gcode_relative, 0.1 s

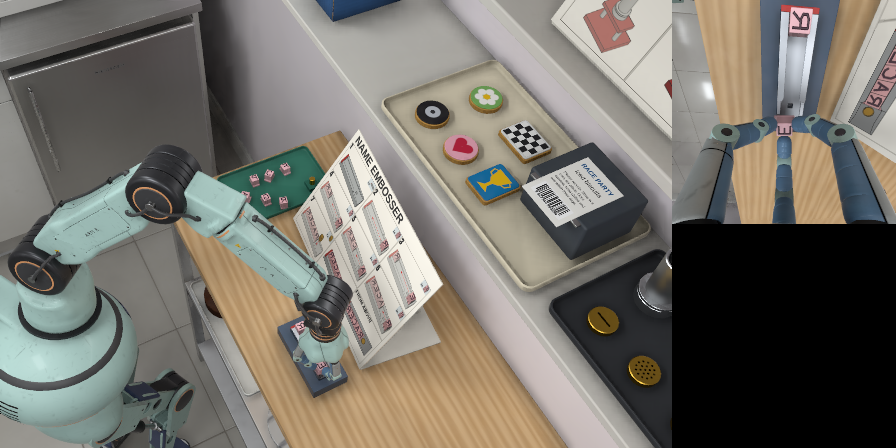R 138 -525 75, 0 1 -100, 57 -82 0, 18, tips 0 -18 146, 16 10 146, -13 8 145. Base. Camera -484 -876 1544, 51 29 -81, 54 -84 5

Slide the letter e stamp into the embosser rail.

G91 G1 X-0.6 Y-4.3 Z-1.1 A0.0 B0.0 C-0.8 S3.1
